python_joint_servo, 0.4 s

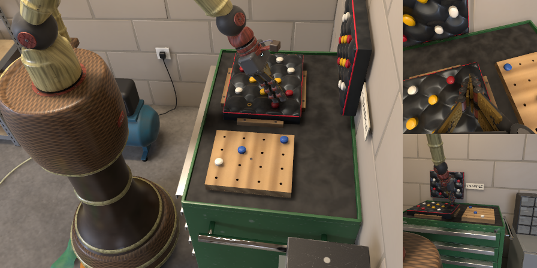R joints -3 32 13 99 -54 11 -112, 745 1 49, 50 -12 -86, -23 -97 1, 0. Torso joints 334. Camera 770 -909 899, -20 64 -74, 98 18 -11
arm.servo_j([-0.060, 0.557, 0.230, 1.729, -0.942, 0.188, -1.959])
arm.gripper.move(0.000)
torso.move(0.334)

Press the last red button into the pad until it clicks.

arm.servo_j([-0.048, 0.549, 0.171, 1.786, -0.848, 0.197, -2.039])
arm.gripper.move(0.036)
torso.move(0.333)
